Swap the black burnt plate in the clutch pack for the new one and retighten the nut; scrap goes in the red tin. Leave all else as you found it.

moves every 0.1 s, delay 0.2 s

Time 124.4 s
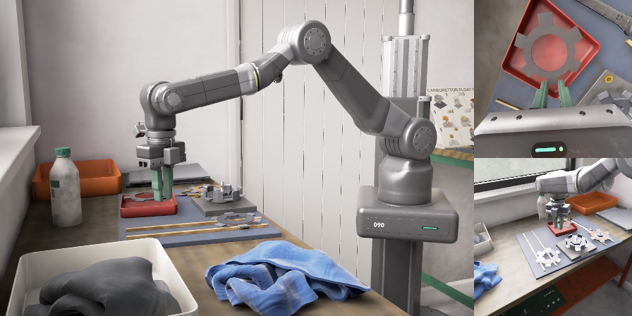C509 R457568515500600500563500578019e541478539

R501505500
R502505501
R501504501
R501503501
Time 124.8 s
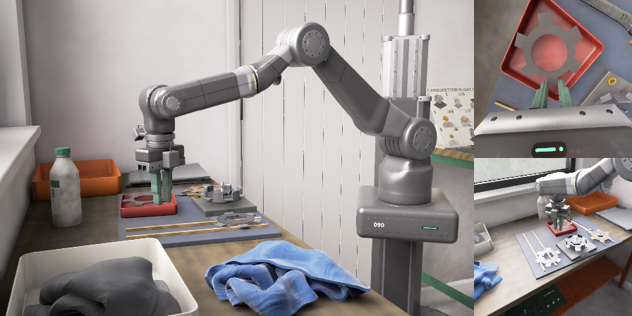C509 R456570515500600500563500578019e540479539

R501504500
R501504500
R501504500
R501504501
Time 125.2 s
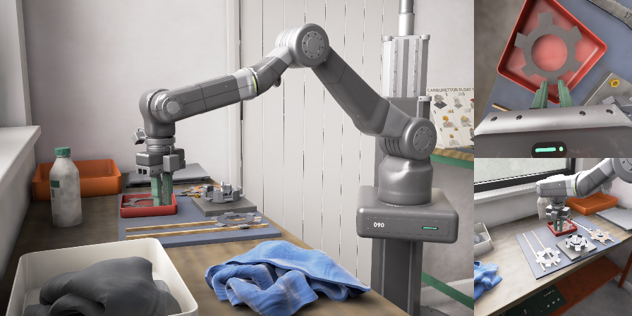C509 R456572515500600500563500578019e540480538

R501504501
R501503501
R501503500
hold
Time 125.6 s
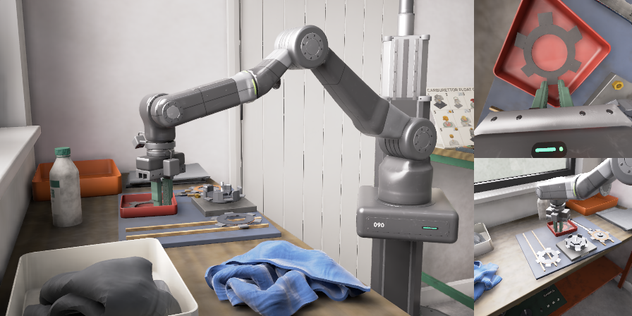C509 R456574515500600500563500578019e540481538

R501499501
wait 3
R501499500
hold
R501499500500500500510
R501499501500500500507
hold
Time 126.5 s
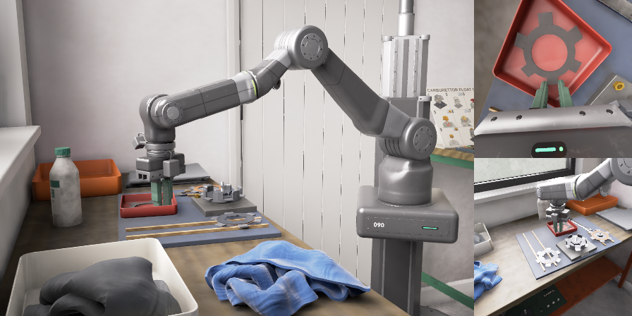C509 R456574515500600500563500578019e539481538

hold
R501498500
R501494500
R501487500499500501505
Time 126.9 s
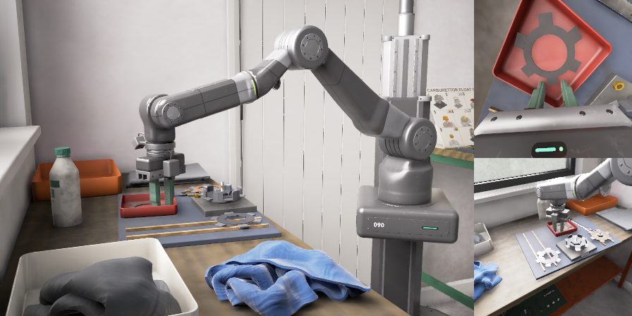C509 R456574515500600500563500578026e539481538

R502476500499498501500
R503467500500496500500
R509468497500495500500
R515473494500495500500
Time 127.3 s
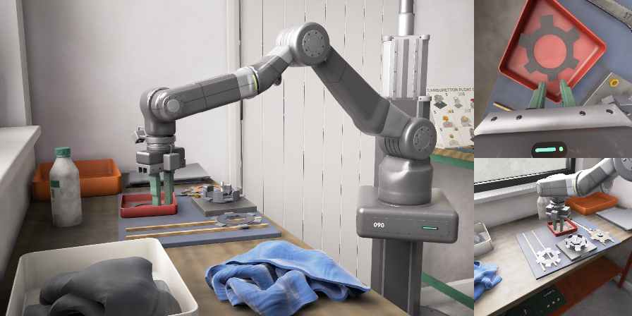C509 R457567515500600500562501579031e542477539

R524482490500494500500
R532490486500493500500
R541496482500491500500
R547498480500490500500
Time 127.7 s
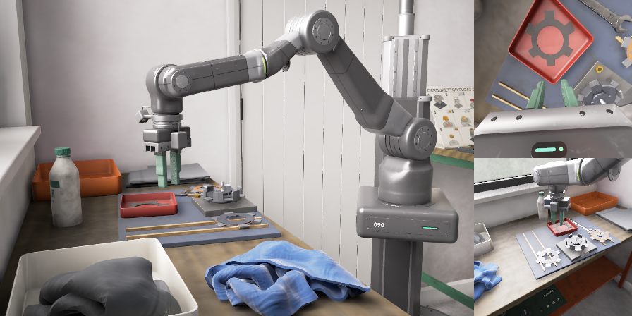C509 R464558512499600500555501584031e550468539

R549499479500490500500
R549499479500490499500
R550499479500490499500
R550499479500490500500
